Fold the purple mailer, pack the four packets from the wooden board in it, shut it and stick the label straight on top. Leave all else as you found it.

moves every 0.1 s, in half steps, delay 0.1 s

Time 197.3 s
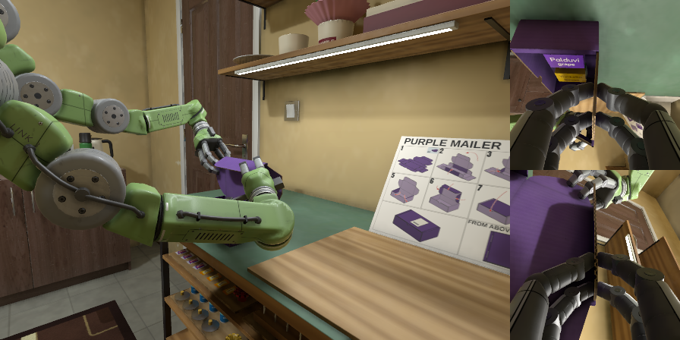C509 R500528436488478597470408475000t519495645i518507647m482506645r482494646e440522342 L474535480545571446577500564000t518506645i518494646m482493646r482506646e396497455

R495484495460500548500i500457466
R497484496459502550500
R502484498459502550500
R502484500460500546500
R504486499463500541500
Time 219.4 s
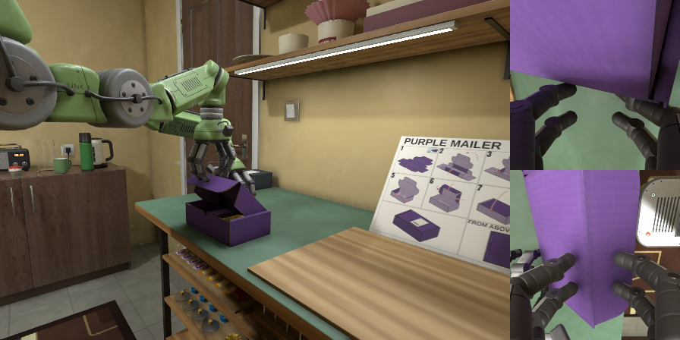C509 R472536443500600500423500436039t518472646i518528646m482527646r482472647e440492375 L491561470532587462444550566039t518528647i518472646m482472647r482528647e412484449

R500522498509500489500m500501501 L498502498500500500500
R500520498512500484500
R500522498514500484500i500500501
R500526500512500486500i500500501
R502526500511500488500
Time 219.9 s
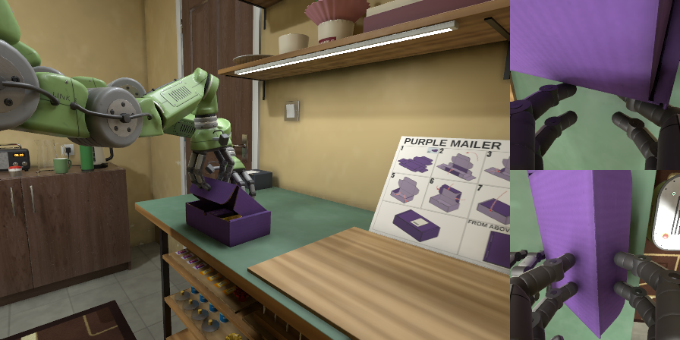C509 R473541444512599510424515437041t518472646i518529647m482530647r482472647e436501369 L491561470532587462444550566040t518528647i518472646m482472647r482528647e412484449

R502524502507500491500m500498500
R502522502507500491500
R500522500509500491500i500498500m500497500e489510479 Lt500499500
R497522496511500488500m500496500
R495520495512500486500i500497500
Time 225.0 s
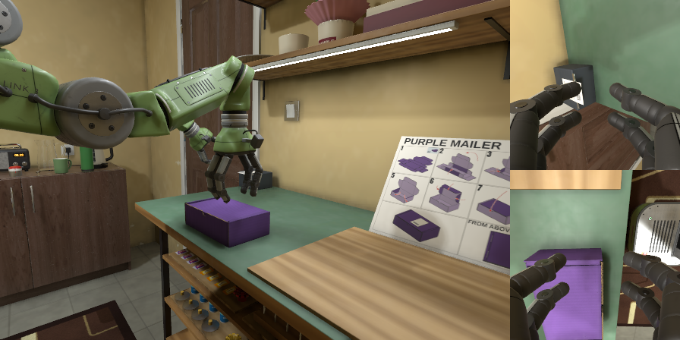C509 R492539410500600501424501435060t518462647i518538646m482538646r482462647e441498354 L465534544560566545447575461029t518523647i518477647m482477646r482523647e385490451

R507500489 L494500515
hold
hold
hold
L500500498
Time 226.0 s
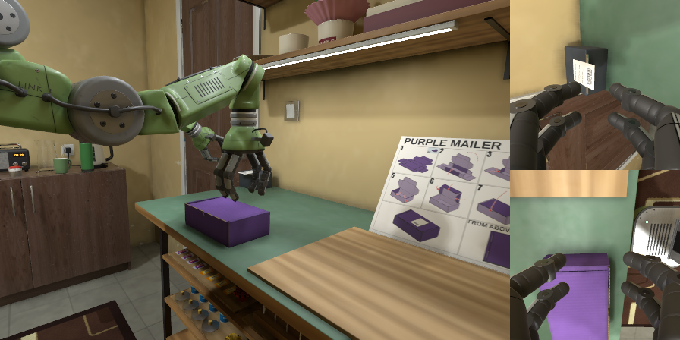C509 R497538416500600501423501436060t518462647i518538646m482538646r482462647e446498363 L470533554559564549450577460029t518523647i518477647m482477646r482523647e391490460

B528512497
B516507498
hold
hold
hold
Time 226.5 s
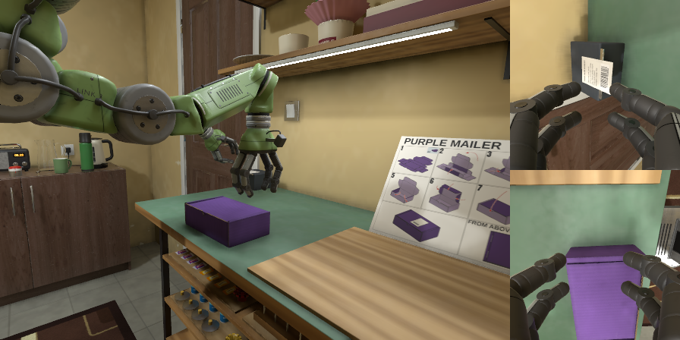C509 R502538424500600500423500436060t518462647i518538646m482538646r482462647e449498369 L475533561560564548450577460029t518523647i518477647m482477646r482523647e394490466

hold
hold
hold
hold
hold
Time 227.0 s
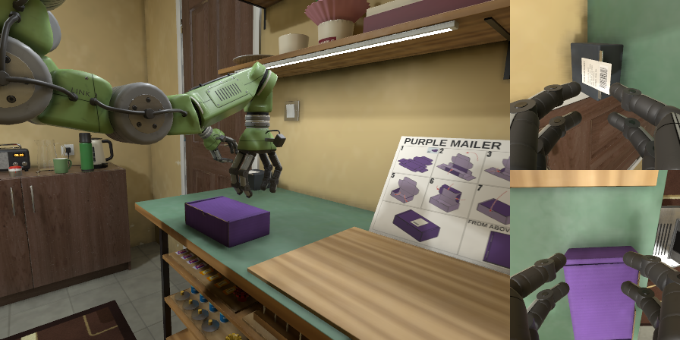C509 R503539425500600500423500436060t518462647i518538646m482538646r482462647e450498370 L476535562559565548449576459029t518523647i518477647m482477646r482523647e395490467

hold
L499502494502500498500e503488504
L511546509507500491500
L523586521514500482500
L528592528516500482500
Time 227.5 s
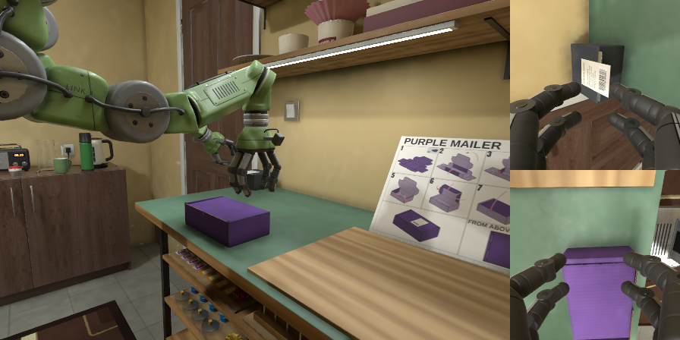C509 R502539423500600500423500436060t518462647i518538646m482538646r482462647e450497370 L478542563564558551455582464029t518523647i518477647m482477646r482523647e396494468

L530572530514500486500
L530542526509500491500
L527518520
L525504517
L518502512
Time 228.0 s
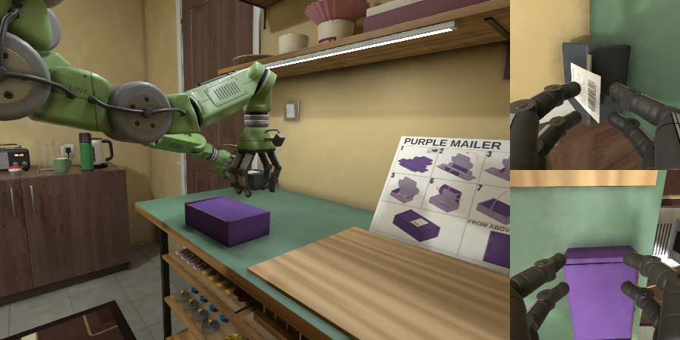C509 R502539424500600500423500436060t518462647i518538646m482538646r482462647e450497370 L486553571568550554461587469029t518523647i518477647m482477646r482523647e402497477

L511500507
hold
hold
hold
Lt500497500i500503500m500502500r500497500
Lt500495500i500505500m500505500r500495500
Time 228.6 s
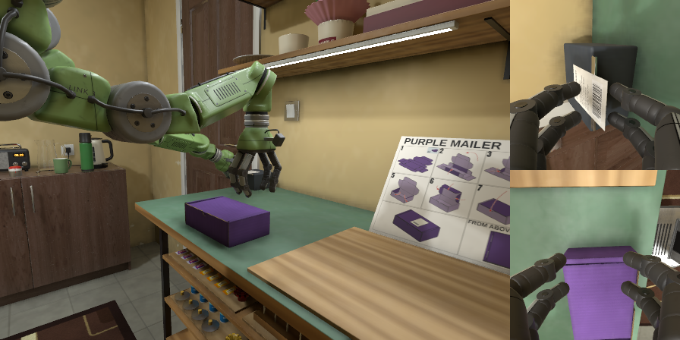C509 R502539424500600500423500436060t518462647i518538646m482538646r482462647e450497370 L487553572568550554461587469028t518522647i518478647m482478646r482523647e404496478

Lt500495500i500505500r500495500
Lt500495500i500505500m500505500r500495500
Lt500495500i500505500m500505500r500495500
Lt500495500i500505500m500505500r500495500
Lt500495500i500505500m500505500r500495500
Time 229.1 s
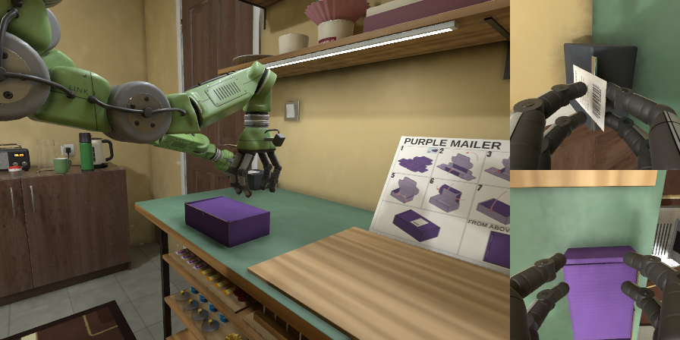C509 R502539424500600500423500436060t518462647i518538646m482538646r482462647e450497370 L488553572568550554461587469012t518513647i518485647m482485647r482515647e404496478

Lt500495500i500505500m500505500r500495500
Lt500495500i500505500m500505500r500495500
Lt500495500i500505500m500505500r500495500
Lt500495500i500505500m500505500r500495500
Lt500497500i500505500m500505500r500495500
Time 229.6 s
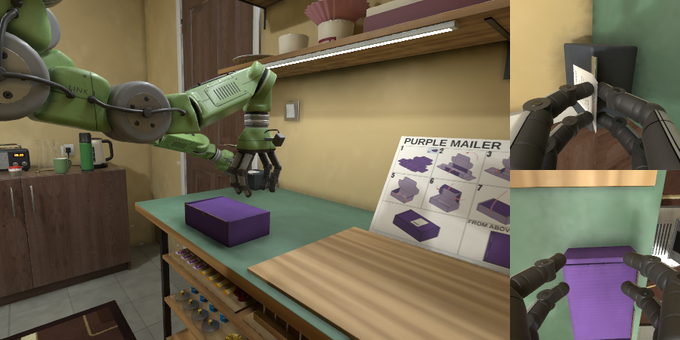C509 R502539424500600500423500436060t518462647i518538646m482538646r482462647e450497370 L487553572568550554461587469000t518506647i518491647m482492647r482508647e404496478

Lt500489494i500517491m500516492r500484492
Lt500478486i500532479m500531479r500470480
Lt500470478i500541467m500541467r500460467
Lt500472480i500540469m500539469r500462469
Lr500463471
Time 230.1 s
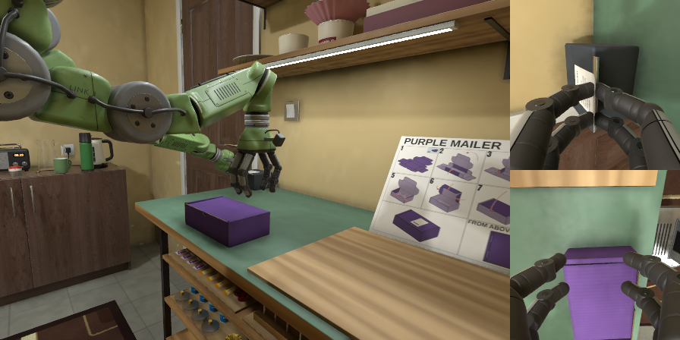C509 R502539424500600500423500436060t518462647i518538646m482538646r482462647e450497370 L488553572568550554461587469000t518504645i518494646m482494645r482504645e404496478

hold
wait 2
L495502495
L495492495
L493478493e493500491
Re505496503 L486462490e485506482
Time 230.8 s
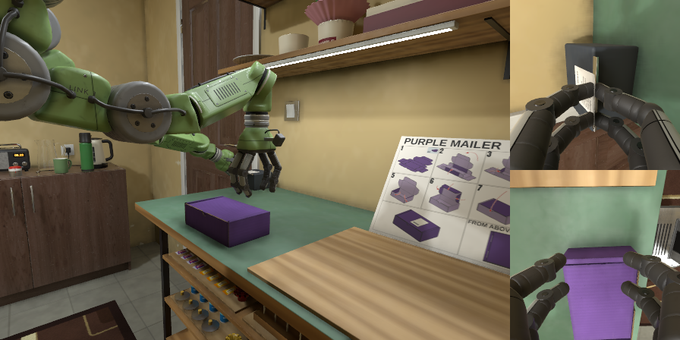C509 R502539424500600500423500436060t518462647i518538646m482538646r482462647e450497370 L487551572568550554461587469000t518503645i518494646m482495645r482504645e403497477

L479452483
L472442470
L469440454
L484458428
L503484405500500500500
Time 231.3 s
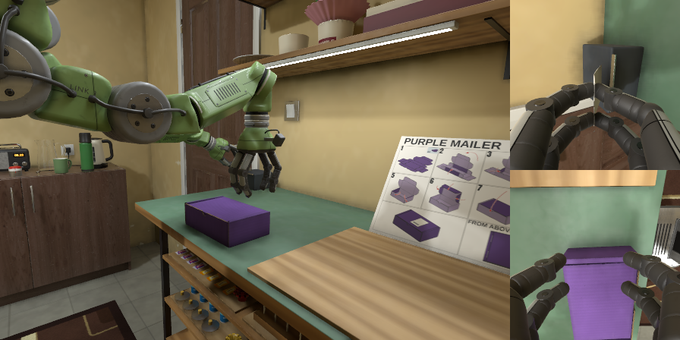C509 R502539424500600500423500436060t518462647i518538646m482538646r482462647e450498370 L481537563567550554461587469000t518503645i518494646m482495645r482504645e394499464

L514498395
L518500395
L517502393500498498500
L515502393
L515500393
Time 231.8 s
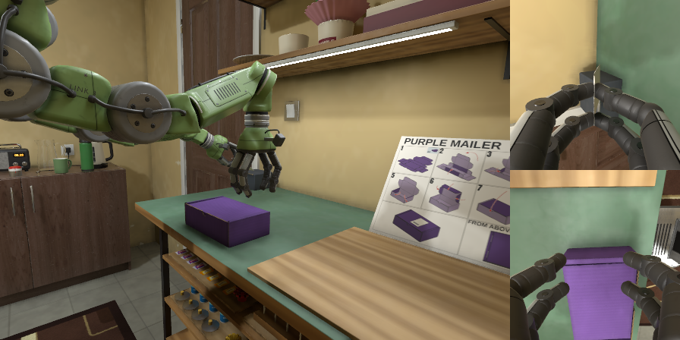C509 R502539424500600500423500436060t518462647i518538646m482538646r482462647e450498370 L484536535567550555461587468000t518503645i518494646m482495645r482504645e387503444

L515500393
L515502393500500500500
L515502393
L516502395500500500500
L515502393
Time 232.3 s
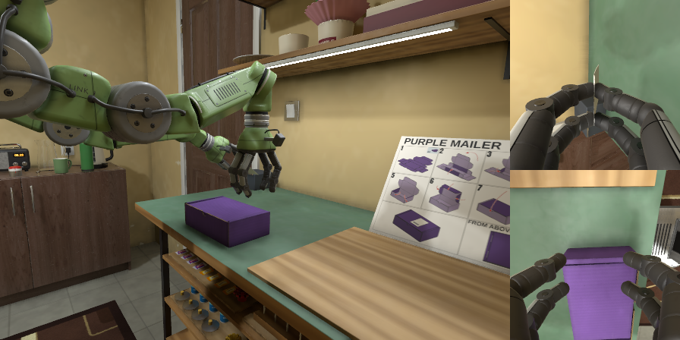C509 R502539424500600500423500436060t518462647i518538646m482538646r482462647e450498370 L488536506566550555461587468000t518503645i518494646m482495645r482504645e379504432

L515502393
L516500395500500500500
L516502395
L513502393
L513502393500498498500
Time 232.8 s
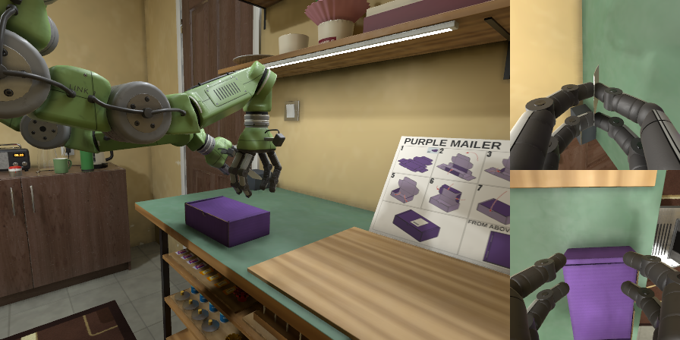C509 R502539424500600500423500436060t518462647i518538646m482538646r482462647e450498370 L492536478566550556461586468000t518503645i518494646m482495645r482504645e375506427

L512502395
L502502397
L484506399
L459512409
L436514420
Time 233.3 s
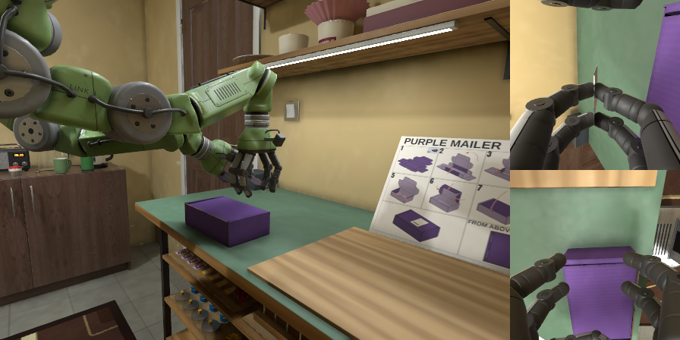C509 R502539424500600500423500436060t518462647i518538646m482538646r482462647e450498370 L492536449566549557463587468000t518503645i518494646m482495645r482504645e373507424

L423518428
L427518437
L455512464
L484506490
L498506500
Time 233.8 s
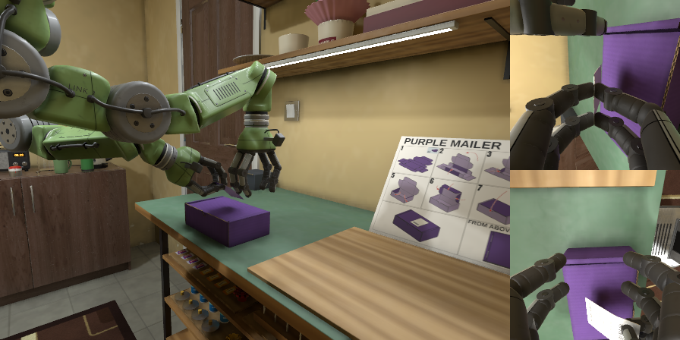C509 R502539424500600500423500436060t518462647i518538646m482538646r482462647e450498370 L476539434566549556463587468000t518503645i518494646m482495645r482504645e363507427

hold
hold
hold
R518506530500498500500 L507516507
R539512561 L518532514500498500500
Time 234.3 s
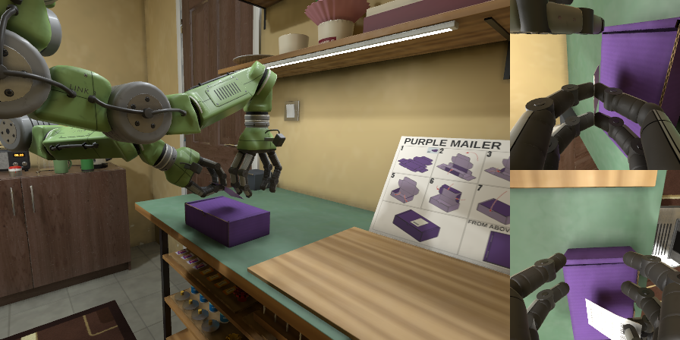C509 R502539424500600500423500436060t518462647i518538646m482538646r482462647e452497372 L476539435566550556462587467000t518503645i518494646m482495645r482504645e364507427

R541516577500498500500 L520534515
R527516579500496498500 L514530510
R492516576 L502526502
R457518569 L493518495
R439528555505500495500 L489514491
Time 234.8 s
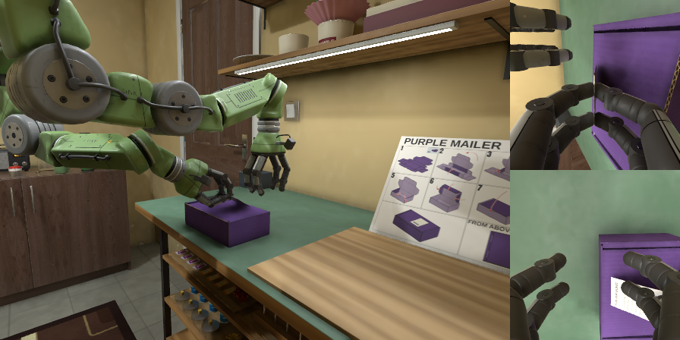C509 R508543445499600499425499434060t518462647i518538646m482538646r482462647e459495387 L480548437565550557462587467000t518503645i518494646m482495645r482504645e366510426

R439536541507500493500 L491512493
R458540520 L495510497
R482536502
R495530497 L502504502
R497526496 L504502501
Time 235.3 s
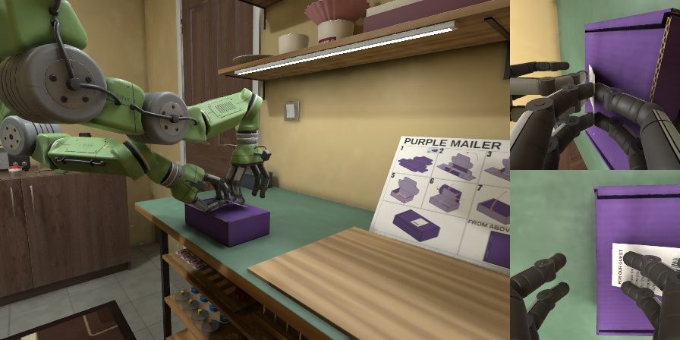C509 R497552452503600502425503434060t518462647i518538646m482538646r482462647e453500387 L479550437565550557462587467000t518503645i518494646m482495645r482504645e366510426

R497526496 L504498501
R497530494
R497530494m500500501
Ri500500502
R497528496
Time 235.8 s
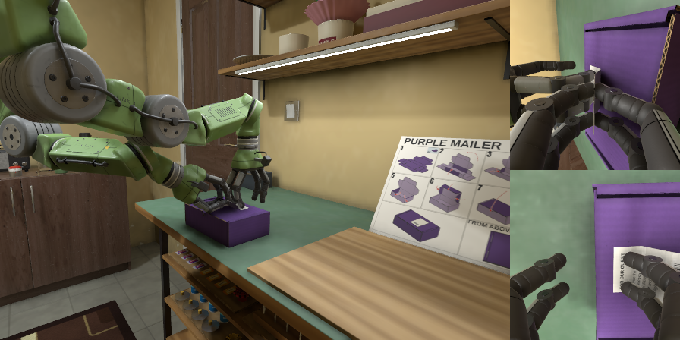C509 R497554452502600502425502434060t518462647i518538645m482537645r482462647e454500387 L479550437565550557462587467000t518504645i518494646m482495645r482504645e367510426

hold
Rm500501503 Lt500480488i500532479m500530480r500471481
Ri500500503 Lt500493497i500512495m500511495r500489495
Lt500501500i500499500m500499500r500501500
Lt500501500i500499500
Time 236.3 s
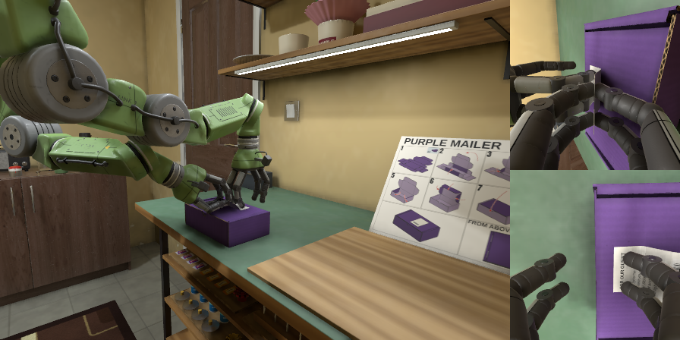C509 R497554452501600501425502434060t518462647i518538646m482537646r482462647e454500387 L479550437565550557462587467000t518505646i518494646m482494646r482505645e366510426

Rm500502502 Lt500501499i500498499m500499499r500501499
Ri500501502 Lt500502499i500498499m500498499r500502499
Rm500503502 Lt500505500i500495500m500494500r500505500
Lt500507500i500494501m500494501r500507501
L502502500t500508501m500495501r500508501
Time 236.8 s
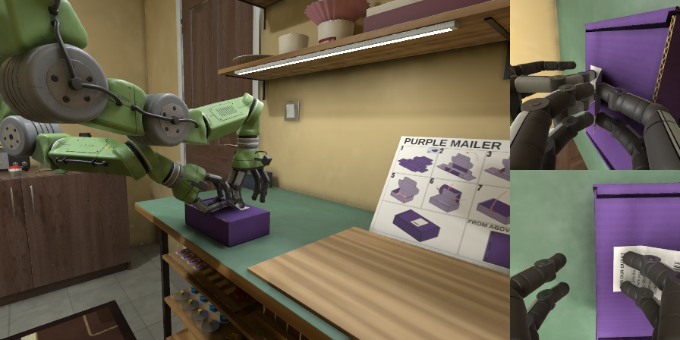C509 R497554452501600501425502434060t518462647i518538647m482537647r482462647e454500387 L479549437565550557462587467005t518510646i518489646m482489645r482510645e366510426

Lt500507501m500497501r500507502
Rm500504502 Li500498500r500506501
Ri500502502 L502502500500508500500
L500502500500516500500t500497499i500505499m500504499r500496499
Ri500502501m500504501 L498504500500520502500t500490497i500513496m500511496r500487496
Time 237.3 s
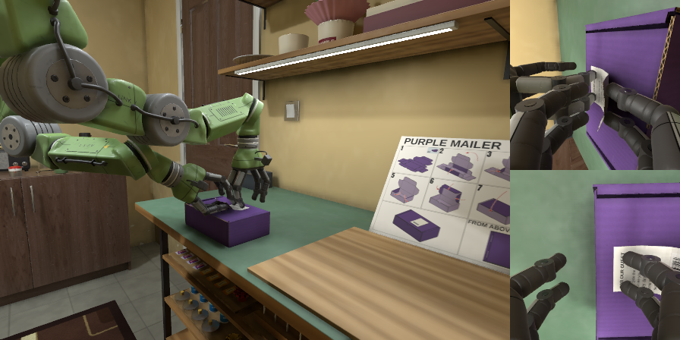C509 R497554452501600501425502434060t518462647i518538647m482537647r482462647e454500387 L479549437568550554461587469017t518519647i518485646m482486646r482517646e364510426

L498504500500522500500t500485495i500517493m500517493r500483494
Rm500504501 L496504499500524500500t500491497i500509496m500509496r500491497
L495500497500522500500i500503499m500504499r500495499
Re490512487 L495498495500514498500t501496498i500502500m500502500r500497500e476502503
L495498493t501497499i500501500m500501501r500499501
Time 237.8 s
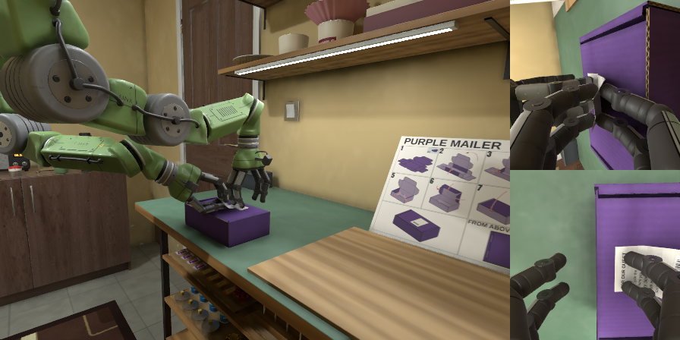C509 R497554452501600501425502434061t518462647i518539647m482539646r482462647e454500388 L479550437576550541455587477001t518512646i518495644m482494644r482509644e356509428

Ri500500502 L495500491t501497499i500501500m500500501r500500501
L495500491t501498499i500499500m500499500r500502500
Ri500499502 L493500491t501499499i500498500m500498500r500502500
Ri500499501 L493500491i500498501m500497501r500502500
Rm500502501 L493500491t501499499i500497501m500497501
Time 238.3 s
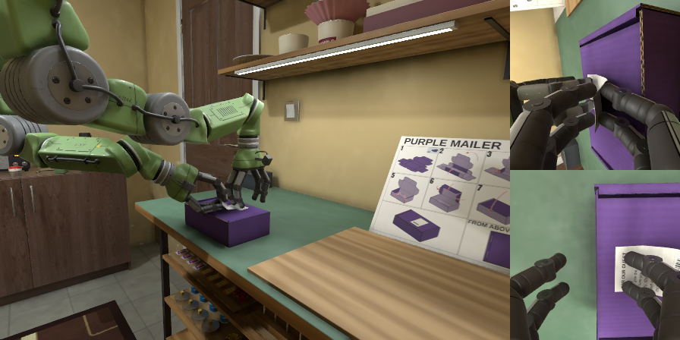C509 R497554452501600501425501434061t518462647i518539647m482539646r482462647e454500388 L478550436577549540456587478005t518514647i518493644m482493645r482513646e355510428

Ri500498501 L492500489m500497501
L490498489t501499499i500498501
Rm500501502 L490498489i500498501
L490500487
Ri500497502m500500502 L488500488
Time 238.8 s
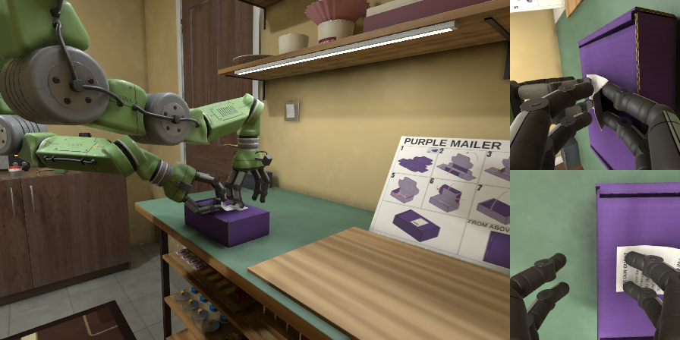C509 R497554452501600501425501434062t518462647i518540646m482540646r482462647e454500388 L476550435577549540456587478009t518515647i518490646m482490646r482515648e354510429

Ri500496502m500499502 L486500486
Rm500498502 L486500486498500502500t501499499
Ri500495501m500496501 L486500488m500499501
Ri500494501m500495501 L486500486
Ri500493500m500494501 L484500484
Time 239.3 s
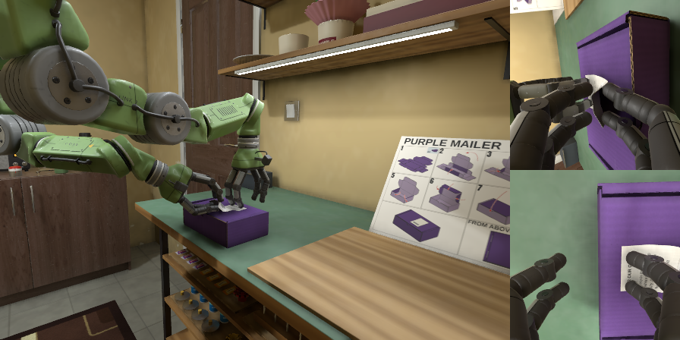C509 R497554452501600500425501434064t518462647i518542647m482543647r482462647e455499388 L474550433577550540456587477009t518515647i518490646m482489646r482516648e353509430

Rm500492501 L486500486
Ri500491500m500490500 L488500488r500497498
R499530494i500490500m500489500 Lt500499500e489518508
Ri500489500m500488500 Lt500501501i500495501m500497500r500499498
Le493512505
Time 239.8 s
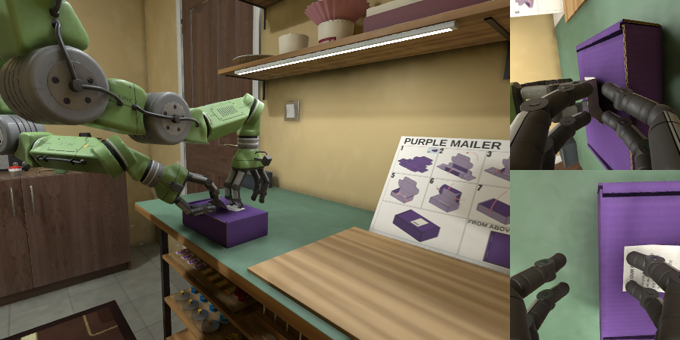C509 R496554452500600501425501434063t518462647i518541646m482543647r482462647e455499388 L473549430578549539456587477008t519514646i518490646m482488647r482516648e352510430

Ri500490501m500488501 Lt500501500i500496500m500497500
Ri500490501m500488501
hold
hold
Rm500489500 L507506505
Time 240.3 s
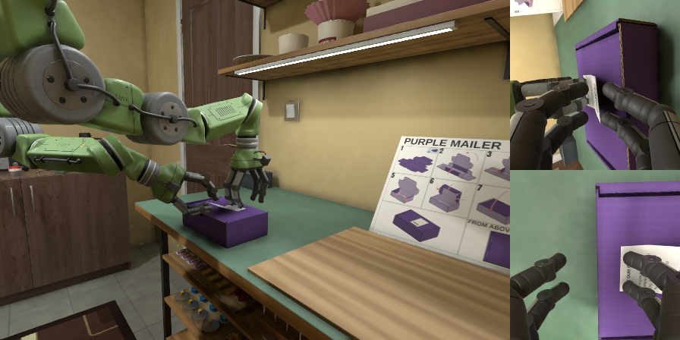C509 R496554452501600501425501434060t518462647i518538647m482540647r482462647e454500387 L471549430577550540456587477014t519515647i518485646m482485647r482515646e352511431

L509508505
Rm500488500 L511508505
L509506505
Rm500488500
Rm500488500 Lr500501501
